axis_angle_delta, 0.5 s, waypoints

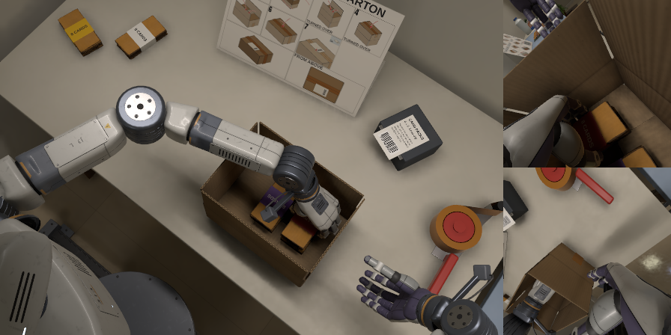R 555 -327 246, -20 96 -21, 5 -20 -98, 96, tips 15 -12 123, 21 105 125, 4 106 126, -13 107 122, -28 104 102. L 572 -158 71, -4 16 -99, -20 97 16, 60, tips 15 -8 124, 21 -83 126, 4 -83 125, -13 -83 122, -27 -80 109. Base. Camera 273 -303 1317, 22 25 -94, 76 -65 0

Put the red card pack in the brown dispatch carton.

right position: -0.1 0.0 0.1; thumb: 0.0 0.0 0.0; index: 0.0 0.1 0.0; middle: 0.0 0.0 0.0; ring: 0.0 0.0 0.0; little: 0.0 0.0 0.0
left position: 0.0 0.0 -1.7; rotation: -0.51 -0.86 0.05 0.2; gripper: 7.6; thumb: 0.0 0.7 0.0; index: 0.0 -0.8 0.0; middle: 0.0 -0.8 0.0; ring: 0.0 -0.9 0.0; little: 0.0 -1.2 -0.1
base: 0.0 0.0 0.0
